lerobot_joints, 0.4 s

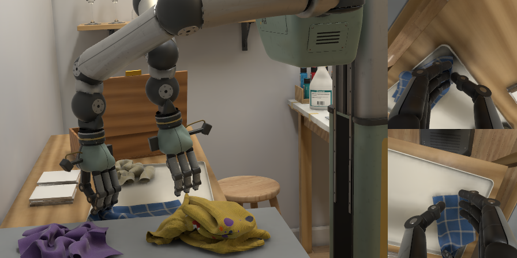R joints 89 -10 -114 82 -67 11 82, 404 106 72, -15 -3 -99, -17 98 0, 26, tips 0 -23 145, 23 21 147, 0 20 147, -23 21 147. L joints 88 11 -118 66 -63 9 -85, 604 105 45, -1 1 -100, 61 -79 -1, 0, tips 0 5 142, 23 -10 147, 0 -11 146, -23 -10 147. Torso joints 746. Base. Camera 666 1471 511, -21 -95 -22, -97 22 -5
{"right_j1.pos": 89.2, "right_j2.pos": -10.2, "right_j3.pos": -113.9, "right_j4.pos": 81.6, "right_j5.pos": -67.4, "right_j6.pos": 11.3, "right_j7.pos": 82.4, "right_grip.pos": 20, "right_thumb_x.pos": 0.0, "right_thumb_y.pos": -22.8, "right_thumb_z.pos": 144.9, "right_index_x.pos": 23.0, "right_index_y.pos": 20.8, "right_index_z.pos": 146.7, "right_middle_x.pos": 0.0, "right_middle_y.pos": 20.4, "right_middle_z.pos": 146.7, "right_ring_x.pos": -23.0, "right_ring_y.pos": 21.0, "right_ring_z.pos": 146.6, "left_j1.pos": 87.6, "left_j2.pos": 11.4, "left_j3.pos": -118.3, "left_j4.pos": 66.1, "left_j5.pos": -63.1, "left_j6.pos": 9.0, "left_j7.pos": -84.8, "left_grip.pos": 0, "left_thumb_x.pos": 0.0, "left_thumb_y.pos": 5.5, "left_thumb_z.pos": 142.5, "left_index_x.pos": 23.0, "left_index_y.pos": -10.3, "left_index_z.pos": 146.7, "left_middle_x.pos": 0.0, "left_middle_y.pos": -11.0, "left_middle_z.pos": 145.7, "left_ring_x.pos": -23.0, "left_ring_y.pos": -10.0, "left_ring_z.pos": 147.0, "t1.pos": 745.5, "forward.pos": 0.0, "left.pos": 0.0, "turn_left.pos": 0.0}

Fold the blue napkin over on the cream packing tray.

{"right_j1.pos": 90.8, "right_j2.pos": -4.1, "right_j3.pos": -114.8, "right_j4.pos": 87.8, "right_j5.pos": -64.6, "right_j6.pos": 3.1, "right_j7.pos": 82.2, "right_grip.pos": 20, "right_thumb_x.pos": 0.0, "right_thumb_y.pos": -22.7, "right_thumb_z.pos": 145.3, "right_index_x.pos": 23.0, "right_index_y.pos": 20.1, "right_index_z.pos": 146.7, "right_middle_x.pos": 0.0, "right_middle_y.pos": 20.8, "right_middle_z.pos": 146.8, "right_ring_x.pos": -23.0, "right_ring_y.pos": 21.1, "right_ring_z.pos": 146.5, "left_j1.pos": 87.6, "left_j2.pos": 11.4, "left_j3.pos": -118.3, "left_j4.pos": 66.1, "left_j5.pos": -63.1, "left_j6.pos": 8.9, "left_j7.pos": -84.8, "left_grip.pos": 0, "left_thumb_x.pos": 0.0, "left_thumb_y.pos": -0.9, "left_thumb_z.pos": 139.3, "left_index_x.pos": 23.0, "left_index_y.pos": -10.0, "left_index_z.pos": 146.6, "left_middle_x.pos": 0.0, "left_middle_y.pos": -1.6, "left_middle_z.pos": 141.6, "left_ring_x.pos": -23.0, "left_ring_y.pos": -9.9, "left_ring_z.pos": 147.0, "t1.pos": 745.5, "forward.pos": 0.0, "left.pos": 0.0, "turn_left.pos": 0.0}
